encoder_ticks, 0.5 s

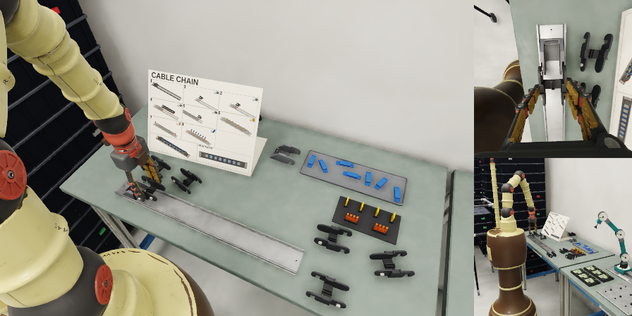R joints -34 7 42 109 -1 23 125, 379 238 85, -1 -2 -100, 100 0 -1, 57. Torso joints 313. Base. Camera 37 -313 824, 56 35 -75, 45 -89 -8
1656,2132,2521,3283,2034,2309,3475,57,313,0,0,2048

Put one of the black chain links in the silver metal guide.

1659,2136,2523,3281,2043,2306,3467,45,313,0,0,2048
